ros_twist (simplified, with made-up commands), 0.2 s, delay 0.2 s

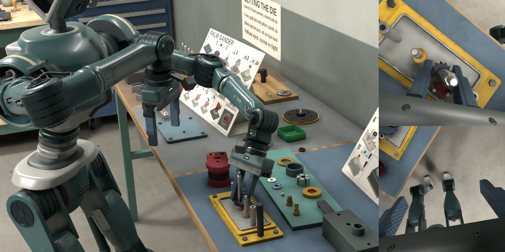R 392 -139 263, 0 0 -100, 0 -100 0, 110. L 537 -31 45, -19 -42 -89, -92 40 0, 29. Base. Camera 1013 -1317 832, -39 83 -39, 91 40 -6

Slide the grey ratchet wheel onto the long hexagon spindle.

right_twist: {linear: {x: 0.000, y: 0.000, z: 0.000}, angular: {x: 0.00, y: 0.00, z: 0.00}}
right_gripper: {position: 0.110}
left_twist: {linear: {x: 0.000, y: 0.000, z: 0.000}, angular: {x: 0.00, y: 0.00, z: 0.00}}
left_gripper: {position: 0.044}
cmd_vel: {linear: {x: 0.000, y: 0.000}, angular: {z: 0.00}}
